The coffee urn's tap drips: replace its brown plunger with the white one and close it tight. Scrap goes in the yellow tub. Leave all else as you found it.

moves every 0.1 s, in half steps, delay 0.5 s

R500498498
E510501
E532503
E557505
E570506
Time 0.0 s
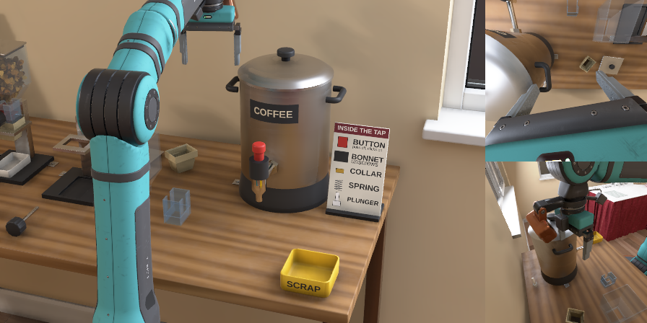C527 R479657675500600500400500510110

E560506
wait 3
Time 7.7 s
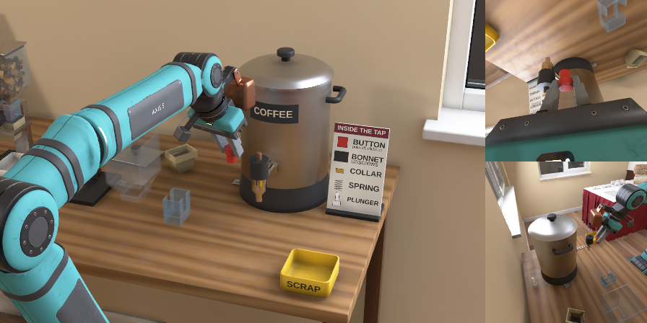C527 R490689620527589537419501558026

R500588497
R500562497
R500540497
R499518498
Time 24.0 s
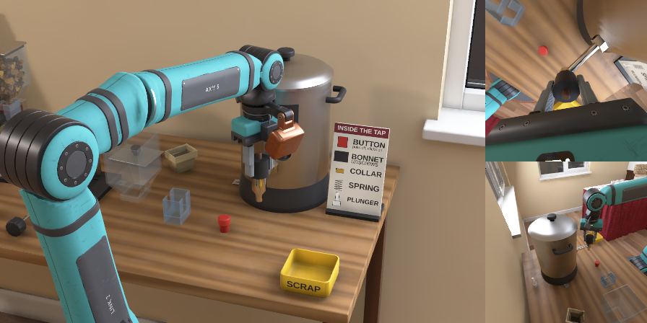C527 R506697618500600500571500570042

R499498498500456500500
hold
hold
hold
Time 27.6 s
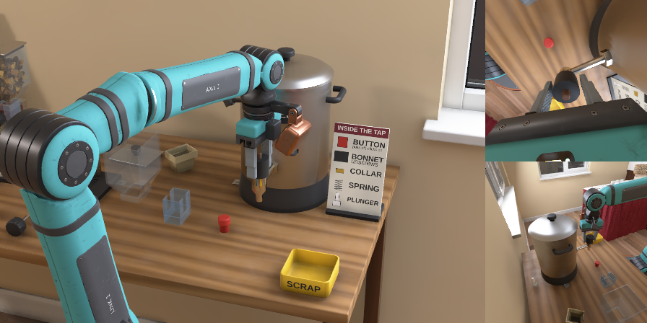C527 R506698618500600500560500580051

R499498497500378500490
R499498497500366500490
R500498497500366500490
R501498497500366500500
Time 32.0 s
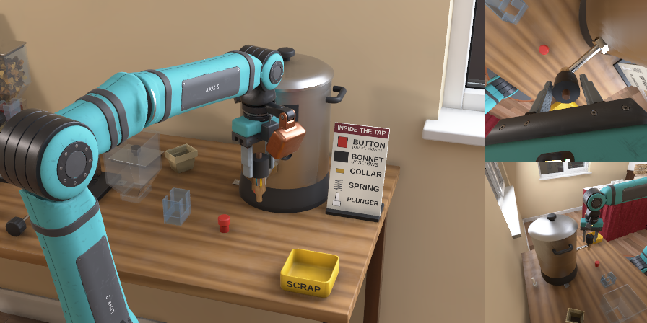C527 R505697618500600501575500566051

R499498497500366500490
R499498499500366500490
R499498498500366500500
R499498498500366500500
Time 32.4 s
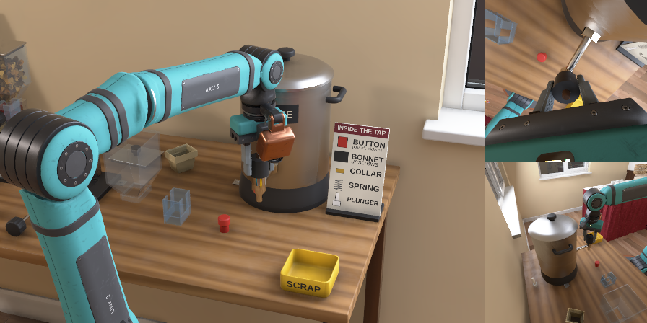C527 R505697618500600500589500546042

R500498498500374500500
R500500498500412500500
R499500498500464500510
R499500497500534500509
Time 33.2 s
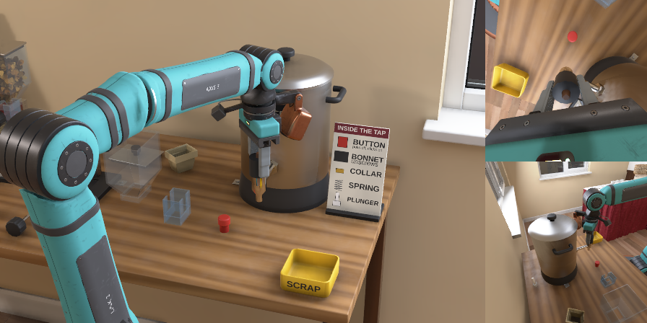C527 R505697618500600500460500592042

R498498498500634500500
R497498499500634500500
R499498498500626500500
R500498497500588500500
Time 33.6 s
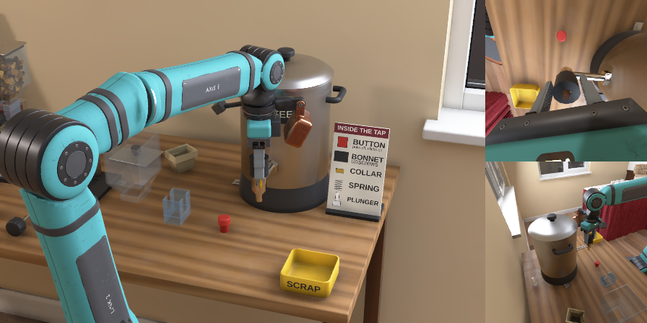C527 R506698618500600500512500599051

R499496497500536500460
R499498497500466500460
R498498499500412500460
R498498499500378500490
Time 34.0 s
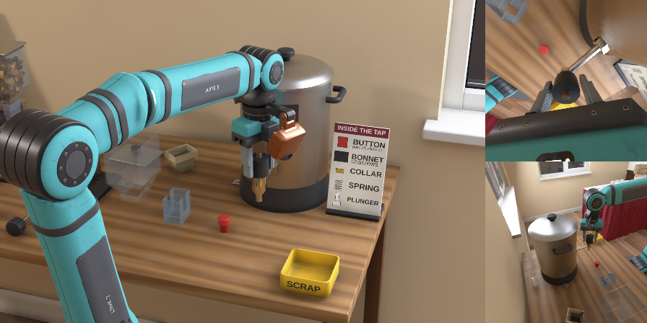C527 R505698618500600501581500558051

R498498499500366500490
R499498499500364500490
R499498498500366500500
R499498498499366498500
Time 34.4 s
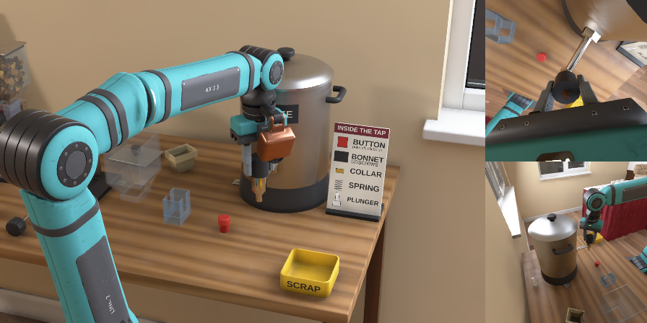C527 R506698618500600500589500547042

R500498498500374498500
R498498498500412500500
R499498498500464500510
R499498497500534500509
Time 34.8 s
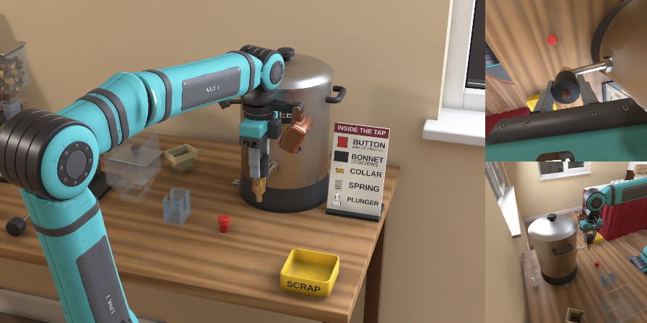C527 R506697618500600500526500596042

R499498497498588499500
R499498497500622500500
R500498500500632500500
R500498498500634500500
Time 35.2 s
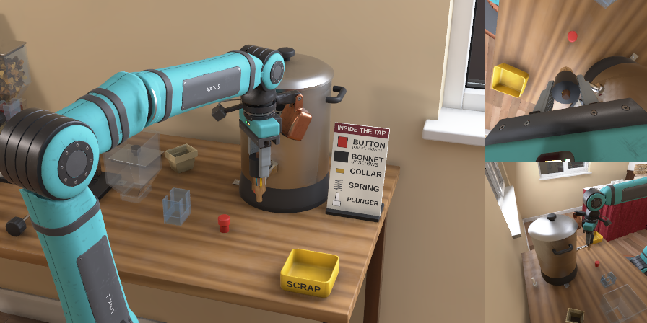C527 R506697618500600500460500592042

R500498498500636500500
R499498498500636500500
R499498498500628500500
R498498499500588500500
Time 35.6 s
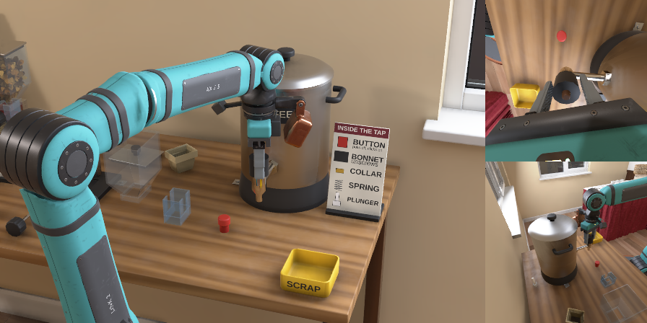C527 R505697618500600500511500599051

R498498499498534499460
R499498497498464499460
R499498497500410500460
R499498497500378500490
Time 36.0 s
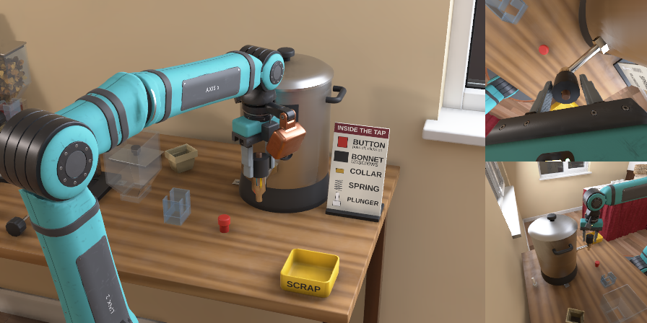C527 R506697618500600501582500558051

R499498497500368500490
R499498499500366500490
R499498498500364500500
R499498498500364500500
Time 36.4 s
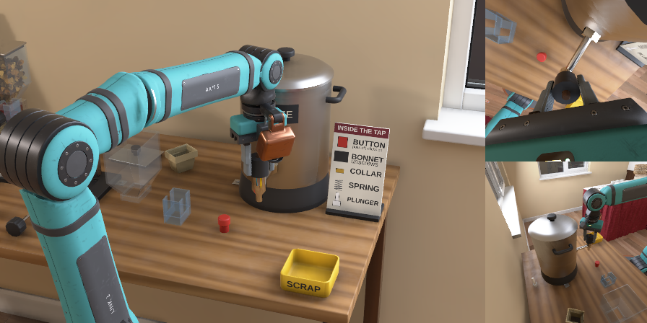C527 R505697618500600500588500547042

R500498498500374500500
R500496498500412500500
R499494498
hold
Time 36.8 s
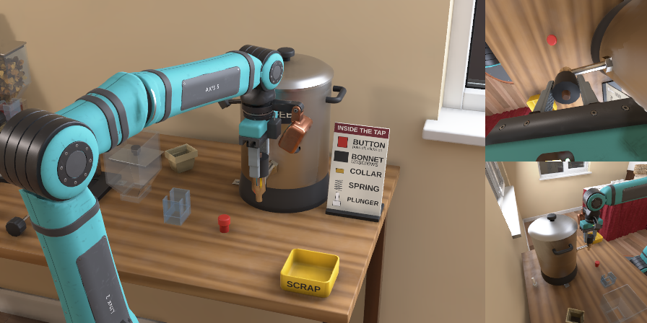C527 R505697618500600500527500596042

R499494497
hold
hold
hold
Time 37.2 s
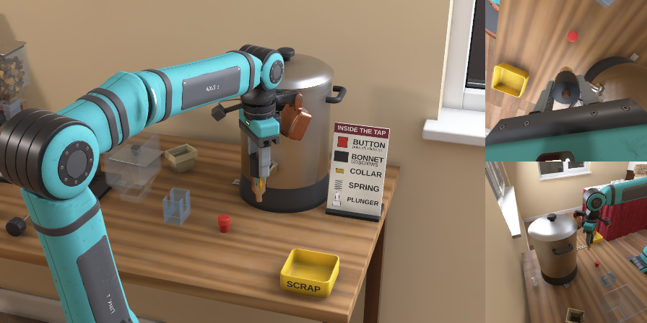C527 R506697618500600500460500592042

R498486499
R498470499
R498448499
R499432497
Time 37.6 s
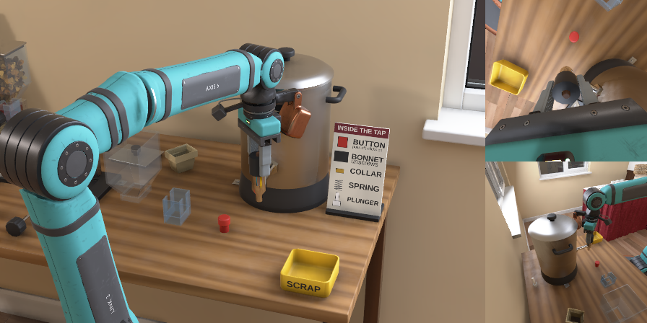C527 R506697618500600500458500591042

R500420496
R497420492
R492436483
R485458471
R476498456
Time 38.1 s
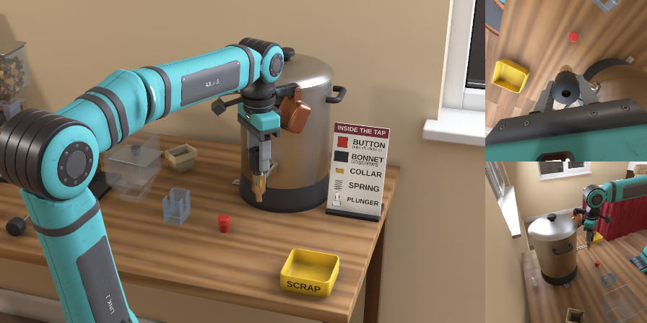C527 R505692618500600500458500591042

R469536442
R466568431
R462586425500498500500
R463598428
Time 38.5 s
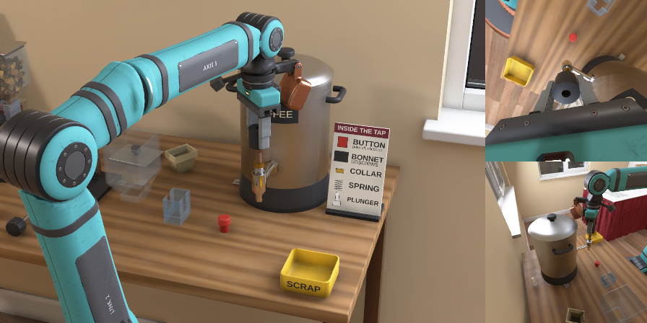C527 R505679617500600500458500591042

R467606434
R475614449
R482620463
R490626480
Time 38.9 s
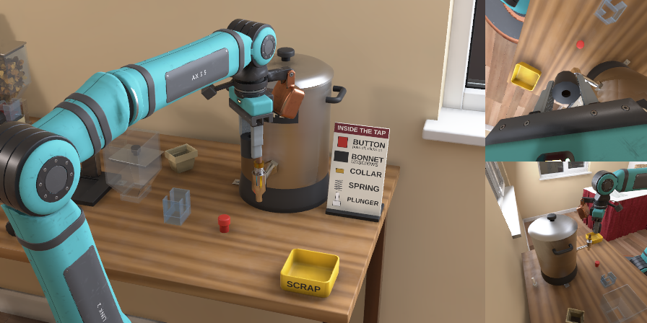C527 R500683608500600500458500591042

R495624491
R501612498
R501592498
R501566498
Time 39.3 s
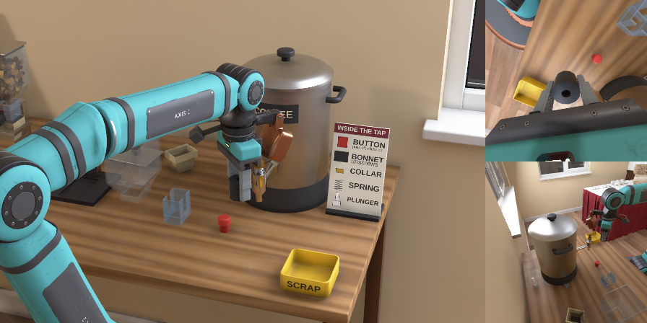C527 R494702596500600500457500590042

R499542497
R500520500
hold
hold
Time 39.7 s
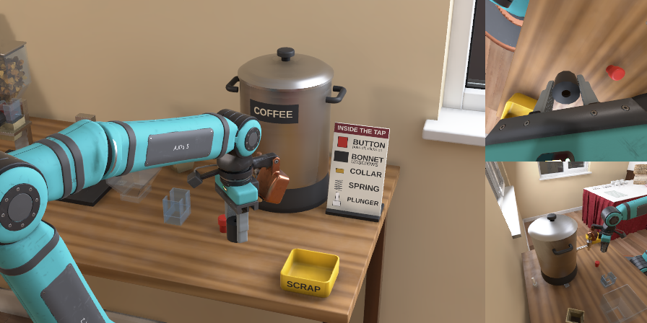C527 R493725594500600500457500590042

R501498498
hold
hold
hold
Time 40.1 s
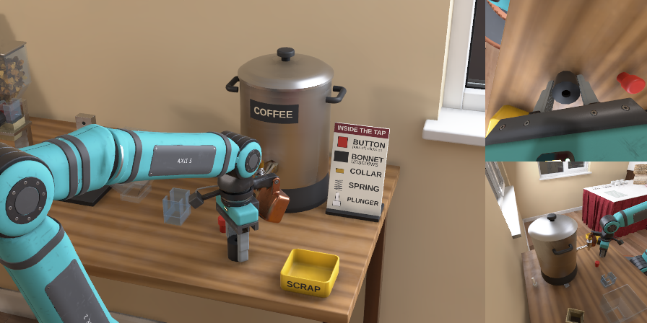C527 R493734594500600500457500590042

R498498499500500500512
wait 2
R501498498
hold
R501490498
R499478497
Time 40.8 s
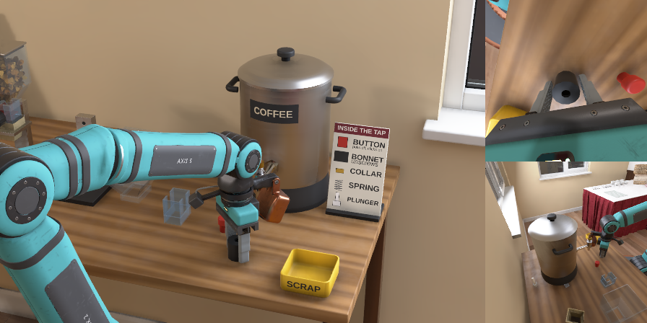C527 R493734594500600500457500590054

R498450499
R500422500
R504394506502496496500
R507382512505492494500
R515380525510484487500
R522384537515476483481
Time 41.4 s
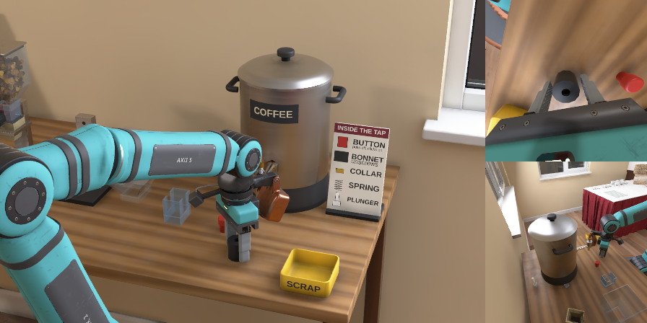C527 R493733594500600500457500590054

R527396548517470480500
R529408554518468478500
R531416556520468477500
R529420556520468475500
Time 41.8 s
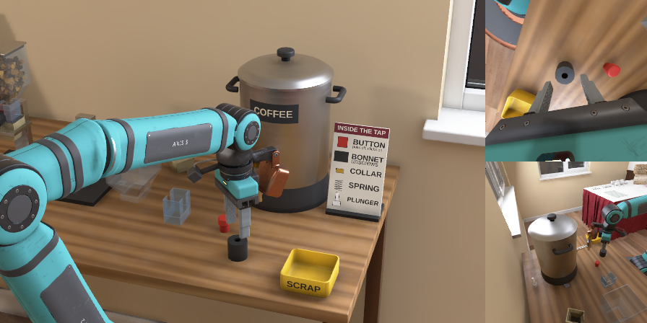C527 R494716595502600501456500590054

R528424554522468476500
R527434554520470478500
R524462547517472480500
R519494539515478484500
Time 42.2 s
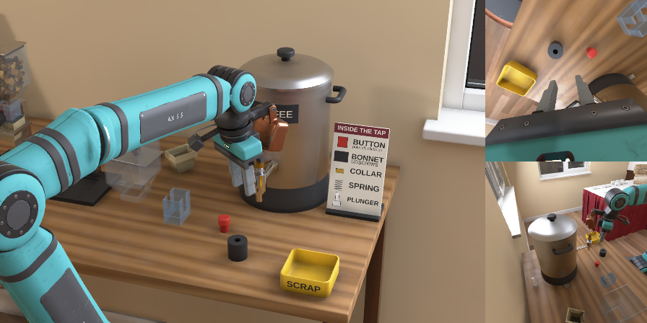C527 R498697603512599512441497581035

R513528525511484488500
R507550512507492492500
R502554503
R500546500
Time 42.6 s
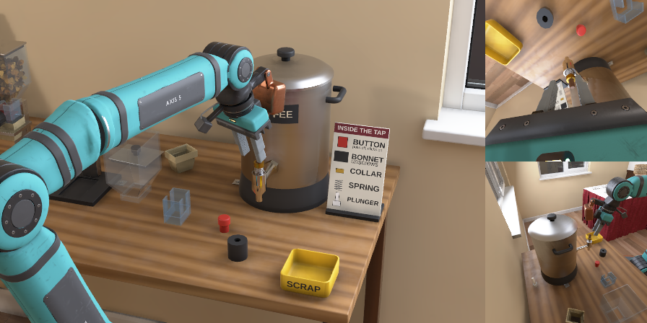C527 R503684613522594527426498567035

R499526498
R500512497
hold
hold
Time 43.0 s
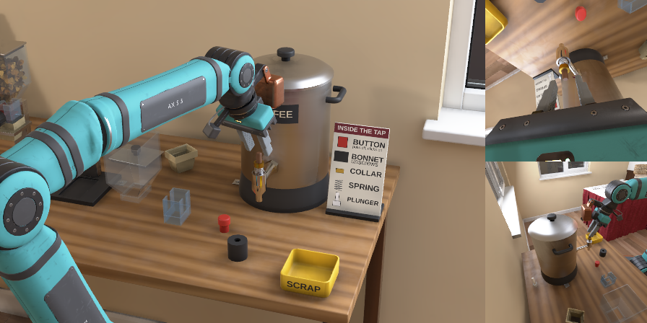C527 R506686618526589536419500559035

hold
R499498498500500500481
hold
hold
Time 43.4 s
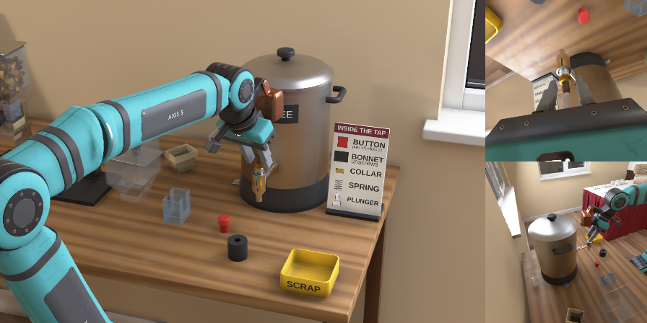C527 R506693619527589537419500558035

hold
hold
hold
R502486499
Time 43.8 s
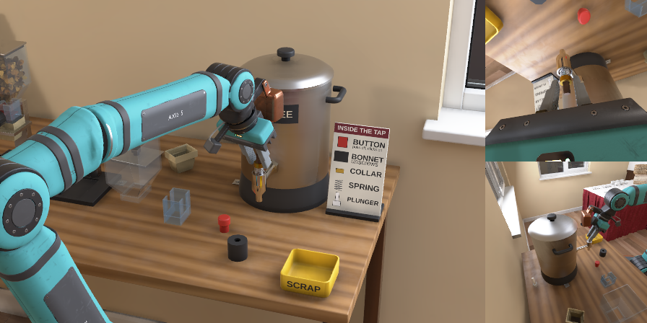C527 R506693619527589537419500558021

R502470499
R502448499
R500436497
R503436493
R507450485
R515480470
R523516454
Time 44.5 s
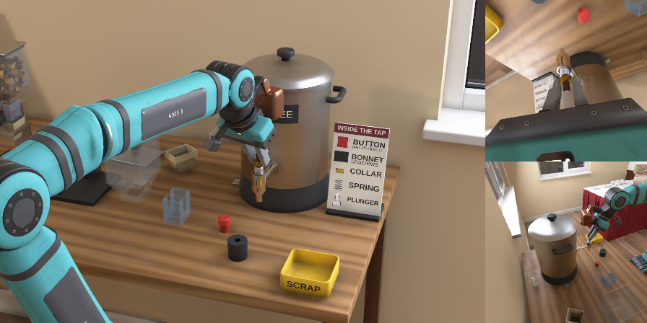C527 R506691619527589537419500558021

R532552438
R535578433501500502500
R531598441
R523610457500500500500
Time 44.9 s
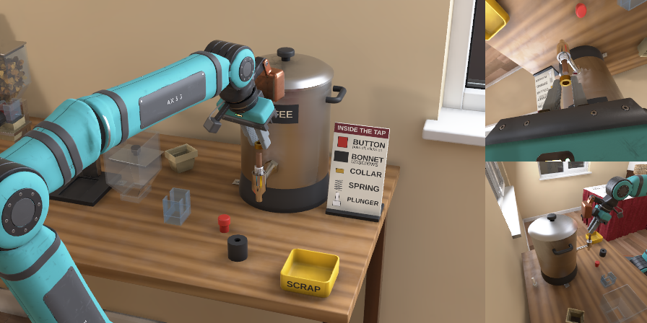C527 R507680618527589537419500558021

R511620475
R505624487
R501626494
R500622497
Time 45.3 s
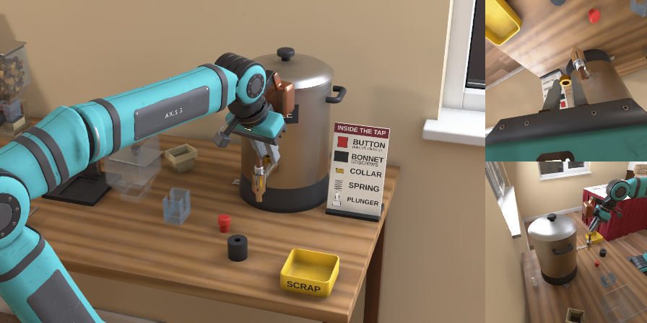C527 R512687608526589537419500558021

R499608498
R500588500
R499562498
R499542498
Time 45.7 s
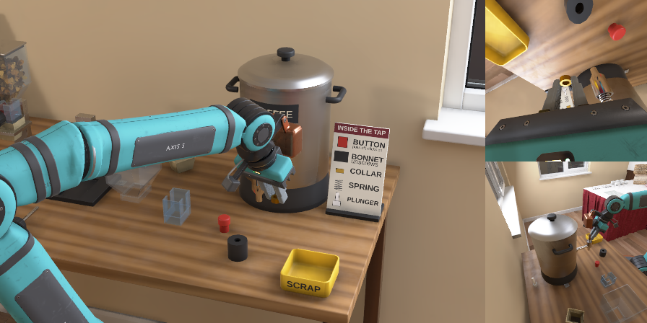C527 R515708603526589537419499558021

hold
hold
hold
R502500499500500500514
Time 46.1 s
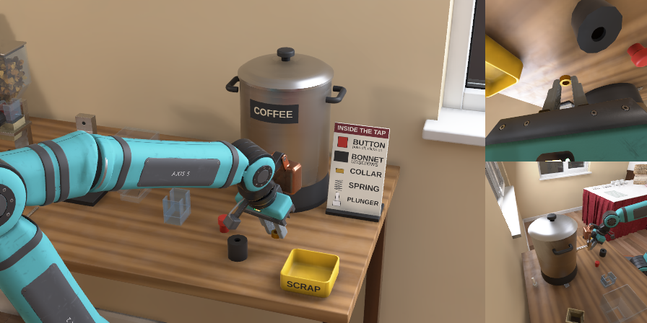C527 R515729603526589537419500558021

hold
hold
hold
R499496498
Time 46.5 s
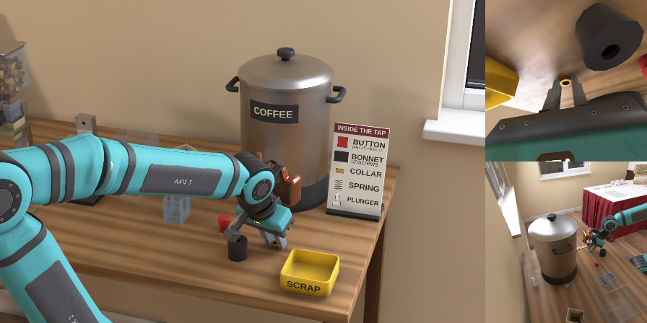C527 R515734603526589537419500558021

R500486500
R500468500
R502438499
R500410497
R500384497
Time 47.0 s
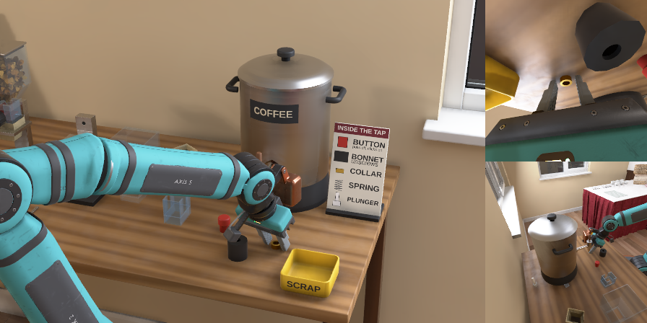C527 R515734603526589537419500558035

R499372498
R499366498
R500366500
R498366504
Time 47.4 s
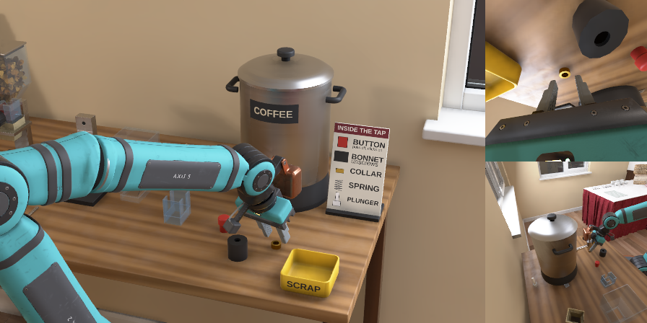C527 R515727603526589537419500558035

R494370512
R481382536
R469402557
R461436570
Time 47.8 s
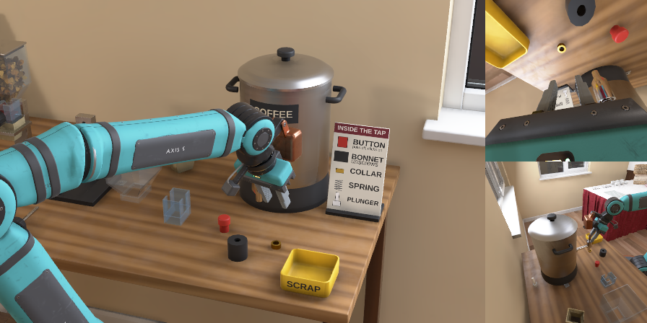C527 R515705603526589537419500558035

R463474566
R472522550
R483560532
R493584515
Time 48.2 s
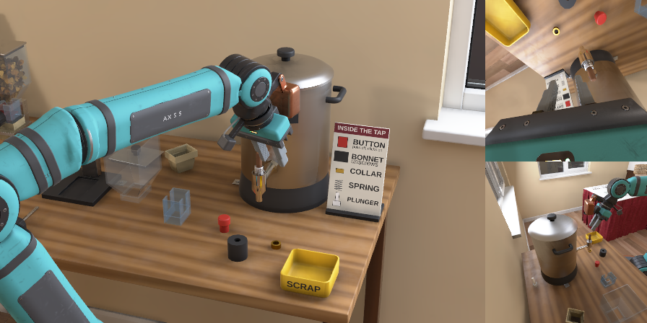C527 R513682606526589537419500558035

R496588505
R499572498
R499550498
R500524497
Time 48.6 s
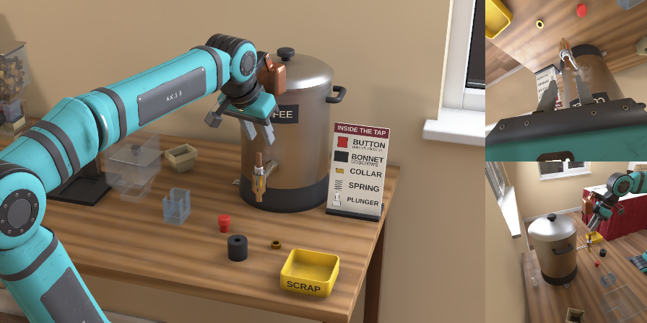C527 R507679617526589537419500558035

R499510498
hold
hold
hold
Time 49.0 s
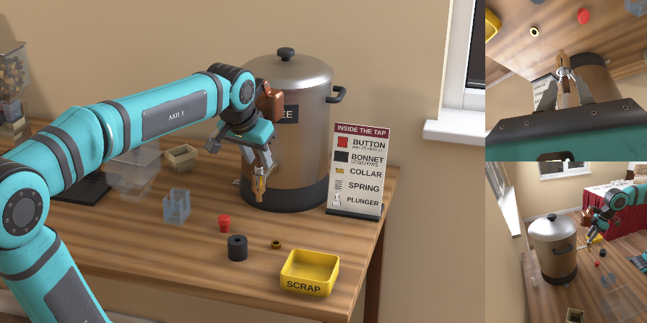C527 R506694619526589537419500558035

R500498497500500500480
hold
hold
hold
hold
